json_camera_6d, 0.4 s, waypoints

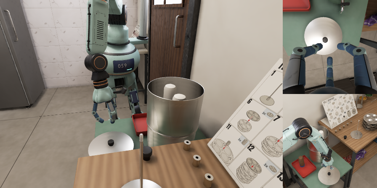R -146 110 756, 15 94 30, -37 33 -87, 45, tips 0 -31 147, 27 16 146, -27 15 147. Base. Camera 1179, 0 -89 -46
{"arm": {"position": [-0.146, 0.110, 0.756], "rotation": [0.917, -0.017, -0.399, -0.371, 0.334, -0.866], "gripper": 0.045, "thumb": [0.000, -0.031, 0.147], "index": [0.027, 0.016, 0.146], "middle": [-0.027, 0.015, 0.147]}, "base": [0.000, 0.000, 0.000]}

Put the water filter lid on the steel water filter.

{"arm": {"position": [-0.149, 0.230, 0.818], "rotation": [0.945, -0.084, -0.315, -0.275, 0.318, -0.908], "gripper": 0.046, "thumb": [0.000, -0.031, 0.147], "index": [0.027, 0.016, 0.147], "middle": [-0.027, 0.015, 0.147]}, "base": [0.000, 0.000, 0.000]}
